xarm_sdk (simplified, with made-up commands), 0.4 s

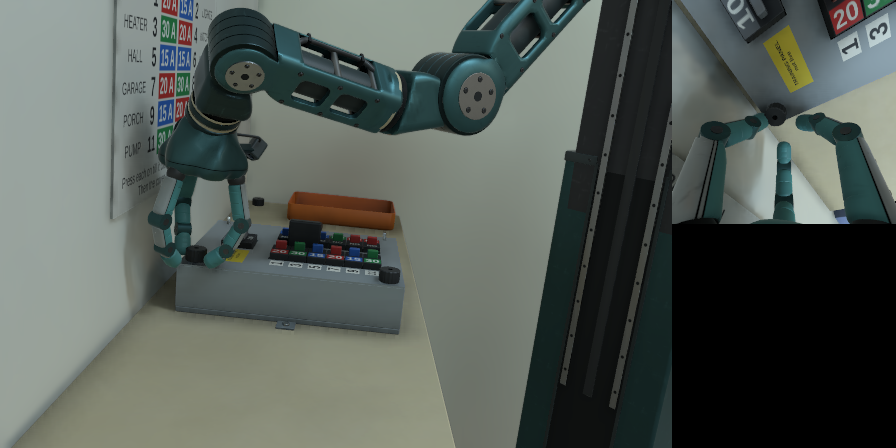R 568 -165 79, 7 -6 -100, 16 99 -5, 36, tips 0 -29 153, 22 12 153, -21 12 152. Base. Camera 901 512 300, -61 -76 -23, -79 61 10
arm.set_servo_cartesian([568.0, -165.4, 79.3, -177.3, 4.6, 170.7])
arm.set_gripper_position(206)
arm.move_thumb(0.0, -29.0, 153.4)
arm.move_index(21.6, 12.5, 152.5)
arm.move_middle(-21.4, 12.4, 152.5)
base.move(0.0, 0.0, 0.0)

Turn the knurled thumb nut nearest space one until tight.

arm.set_servo_cartesian([539.3, -191.5, 78.2, -177.8, 3.6, 170.3])
arm.set_gripper_position(185)
arm.move_thumb(0.0, -23.5, 152.2)
arm.move_index(21.4, 12.8, 152.2)
arm.move_middle(-21.5, 12.1, 152.2)
base.move(-0.6, 0.0, 0.1)
